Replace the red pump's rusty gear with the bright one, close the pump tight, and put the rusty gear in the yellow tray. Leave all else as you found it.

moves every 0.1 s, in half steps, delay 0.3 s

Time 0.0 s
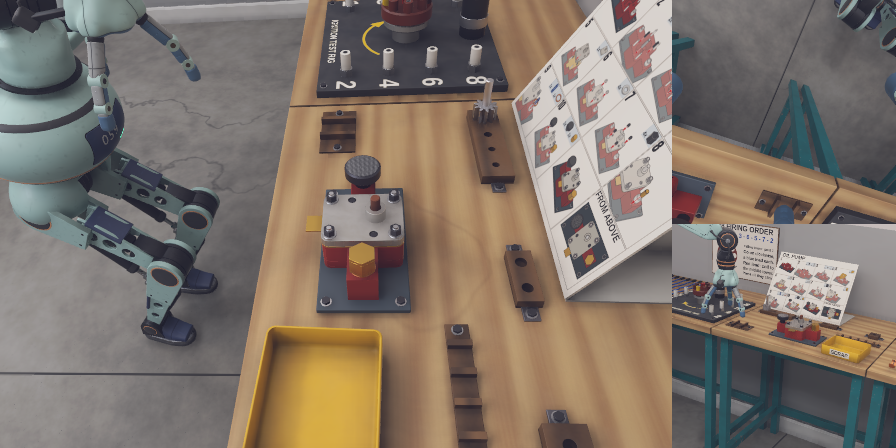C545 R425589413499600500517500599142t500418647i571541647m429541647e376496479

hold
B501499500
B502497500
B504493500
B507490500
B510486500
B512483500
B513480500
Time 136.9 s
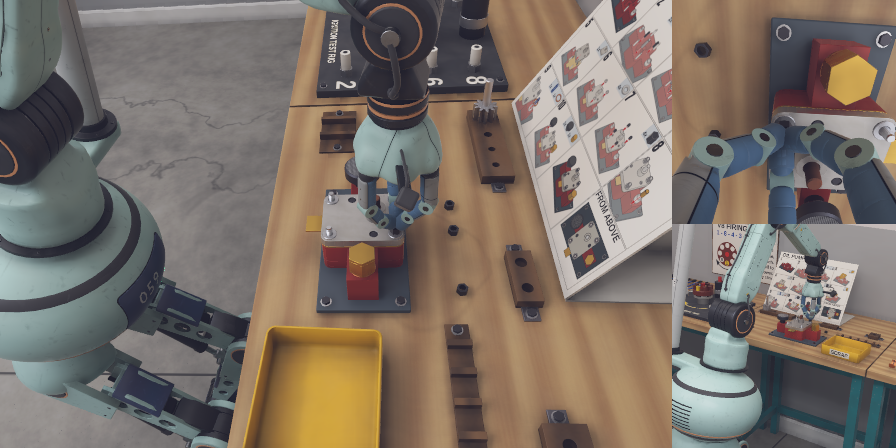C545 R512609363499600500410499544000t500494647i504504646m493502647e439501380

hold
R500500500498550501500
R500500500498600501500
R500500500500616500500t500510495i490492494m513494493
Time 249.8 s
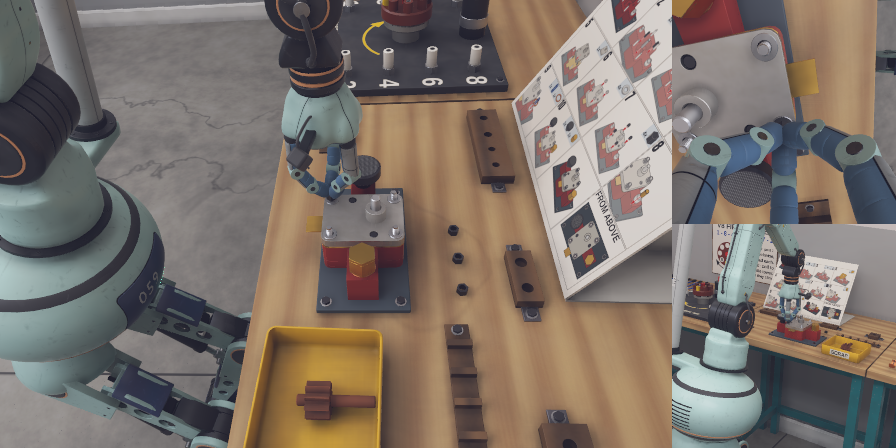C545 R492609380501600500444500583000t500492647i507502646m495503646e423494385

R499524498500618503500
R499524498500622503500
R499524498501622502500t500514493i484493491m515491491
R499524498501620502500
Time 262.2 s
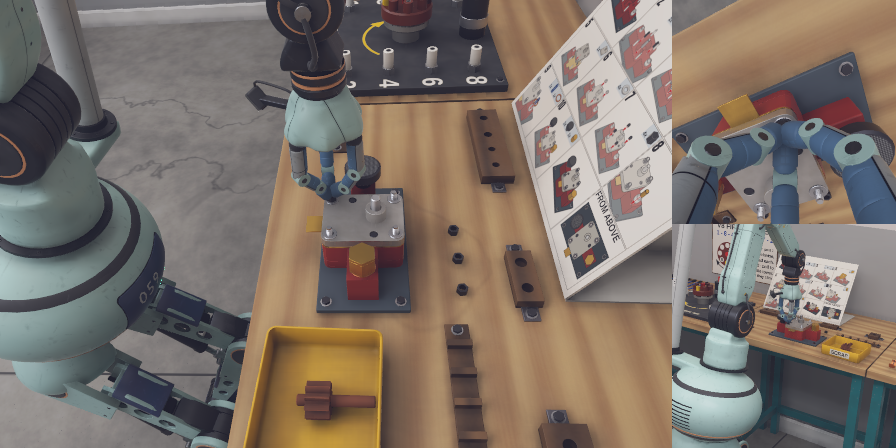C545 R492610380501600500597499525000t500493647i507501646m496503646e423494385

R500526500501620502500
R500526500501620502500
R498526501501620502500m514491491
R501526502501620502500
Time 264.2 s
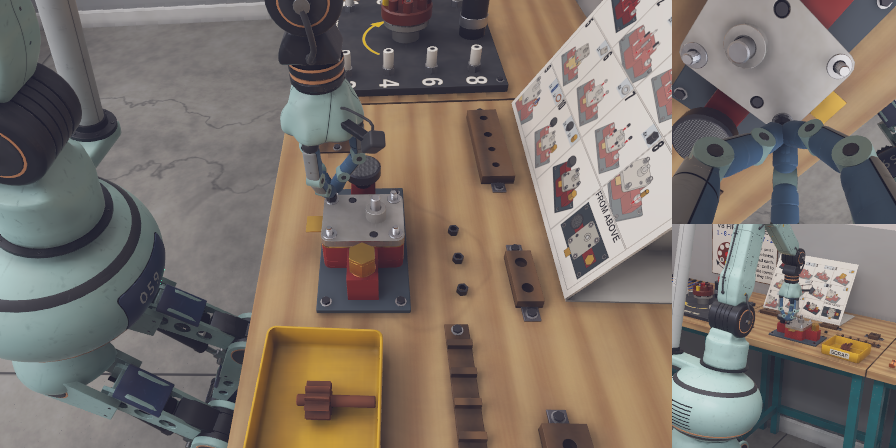C545 R492608380500600500401500485000t500493648i507502647m496504647e422493385

R546482496500400500500t500490499i508507500m489505500
R563494495500392500500t500490499i509507500m489505500
R572500493500390500500
R573500495499388498500
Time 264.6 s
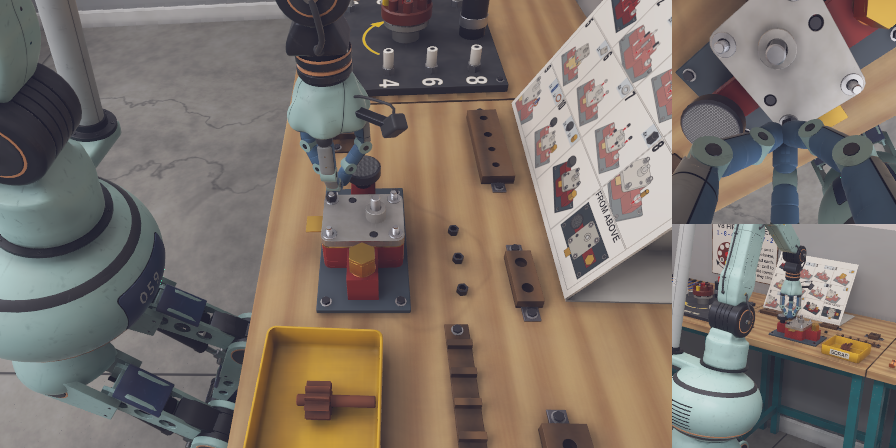C545 R496605379500600500415500447001t500491647i508503646m494504646e425494385

R570500494500390497500
R570500494500386497500m499501500
R567504494499388498500
R563510495499390498500
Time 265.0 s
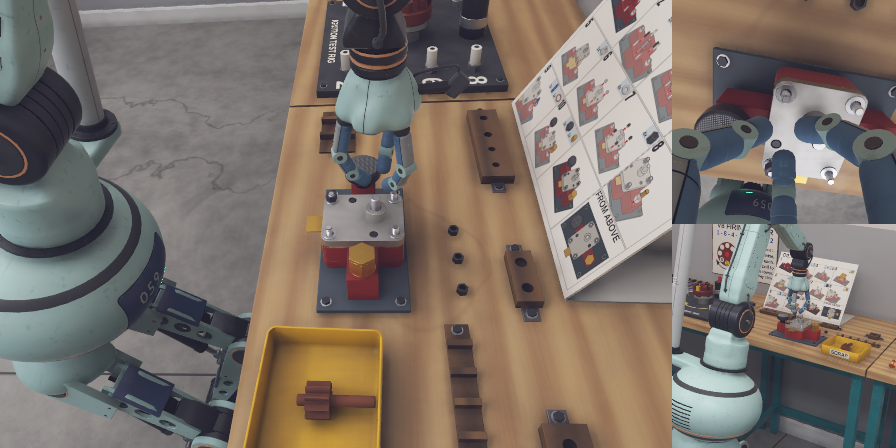C545 R512605378499600500483500401020t500482646i516509646m484509646e438499384

R553518496500390500500
R542528497502390499500
R530542499500388497500
R520550499499392498500
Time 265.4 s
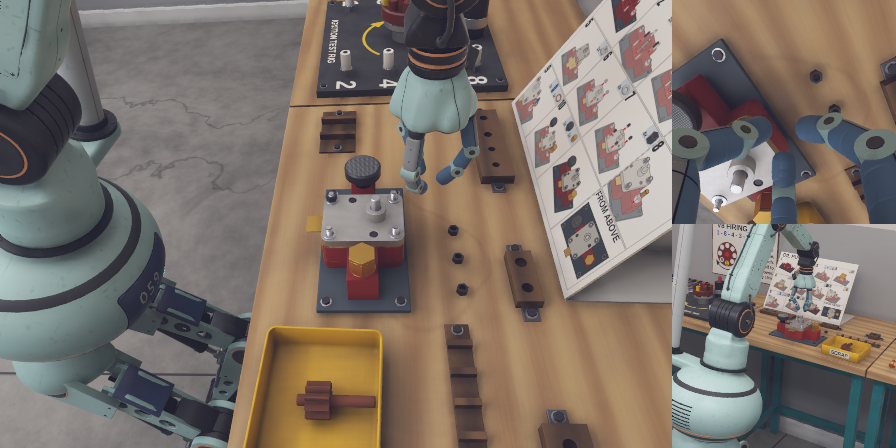C545 R526606377499600500562500422021t500482646i516509647m484509646e449506383

R512550498499404498500
R504544499502424499500
R500526500500456500500
hold
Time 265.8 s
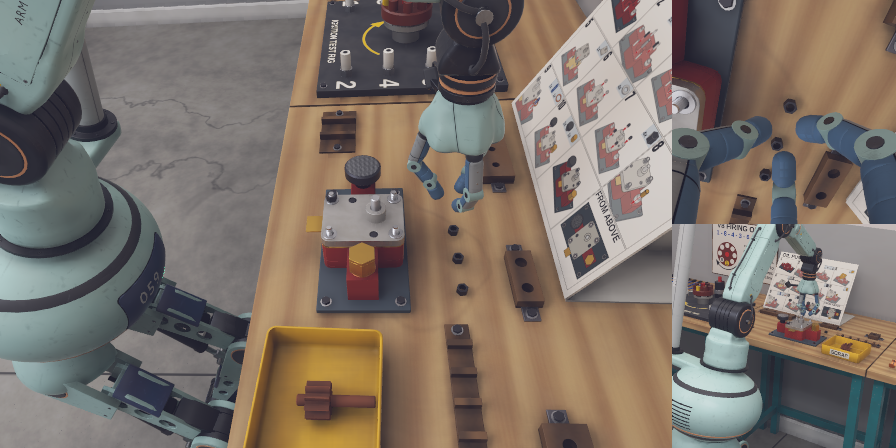C545 R532615377499600500600501493021t500482646i516509647m484509646e456512382

hold
hold
R500520500502466499500
R502538499500438497500
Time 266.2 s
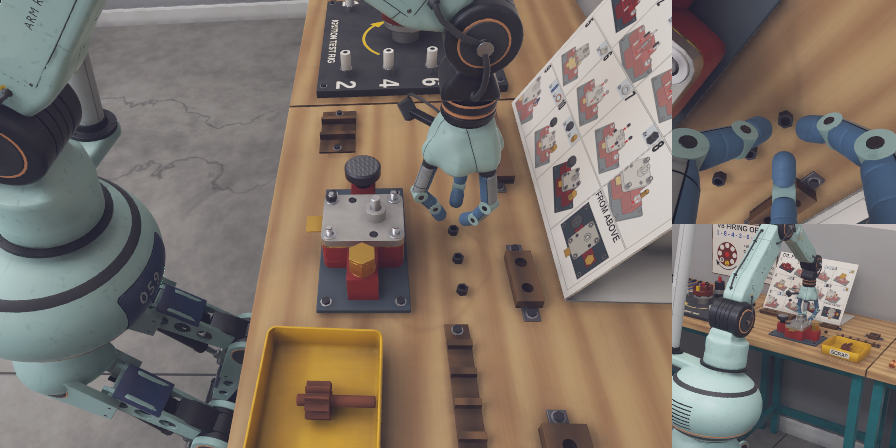C545 R532620377500600500598500520021t500482646i516509647m484509646e458513382

R502542499499450498500
R503530500500474500500
R501518502
R500506500
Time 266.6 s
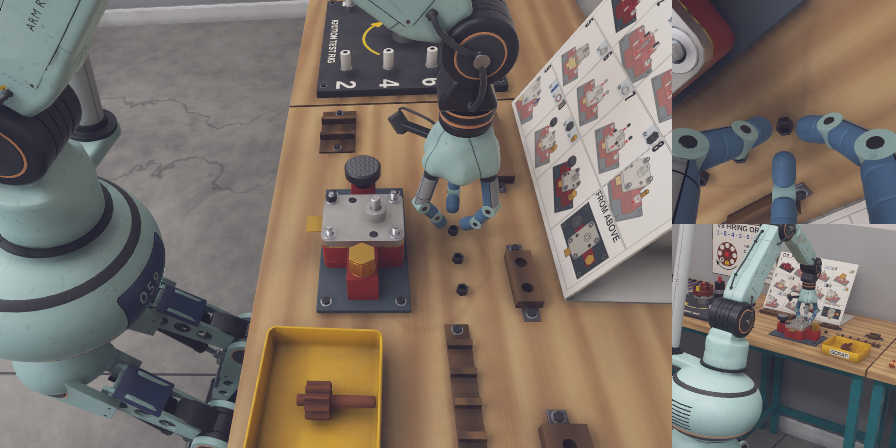C545 R532625377500600500589499546021t500482646i516509647m484509646e460515382

hold
hold
R500504500500500500500t500504500i496498500m504498500
hold
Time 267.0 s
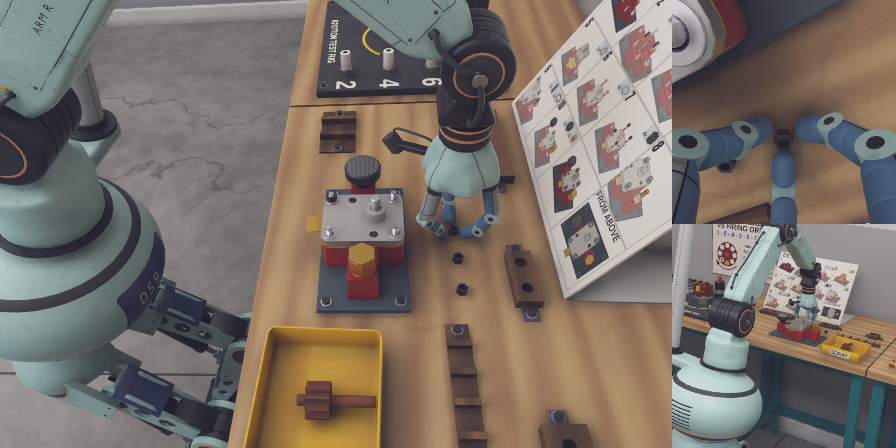C545 R533628377500600500585500553021t500482646i516509646m484509646e461516382

Ri496498500
Rt500504500i496498500m504498500
Ri496498500m504498500
Rt500504500i496498500m504498500
R500504500t500501500i498499499m502499499
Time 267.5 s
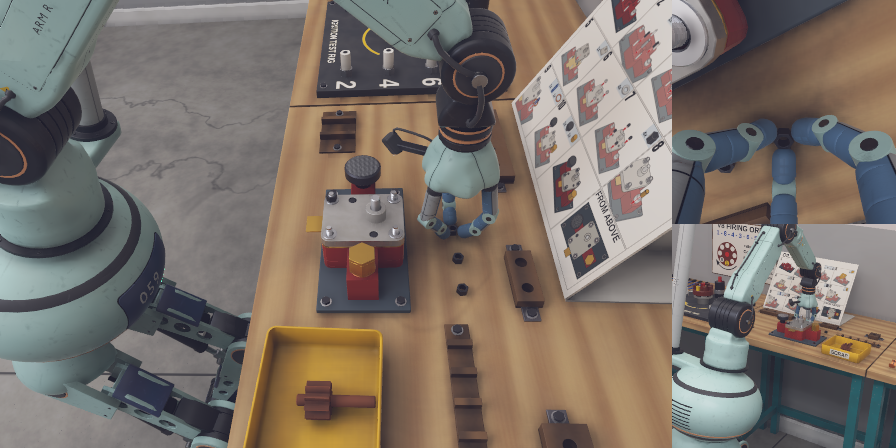C545 R533628377500600500584500554012t500486646i512507646m487507646e461516382

Rt500504497i494497496m506496496
Rt500507496i490494494m510494494
Ri489494494m510494494
R500490500500494500500i490495495
R500466500500484500500
